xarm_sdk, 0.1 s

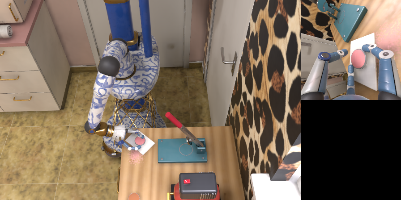R 483 112 39, 0 88 -47, 1 -47 -88, 53, tips 0 -17 146, 35 20 147, -39 22 146. Camera 1275 257 1388, -61 -6 -79, -1 100 -6
arm.set_servo_cartesian([483.0, 112.2, 39.1, -118.3, -0.6, 0.1])
arm.set_gripper_position(314)
arm.move_thumb(0.0, -17.4, 145.8)
arm.move_index(35.4, 20.1, 146.8)
arm.move_middle(-38.7, 22.5, 146.2)

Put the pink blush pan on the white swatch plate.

arm.set_servo_cartesian([483.3, 112.1, 38.7, -118.3, -0.8, 0.2])
arm.set_gripper_position(359)
arm.move_thumb(0.0, -27.4, 148.8)
arm.move_index(35.5, 20.3, 146.7)
arm.move_middle(-39.7, 24.5, 147.2)
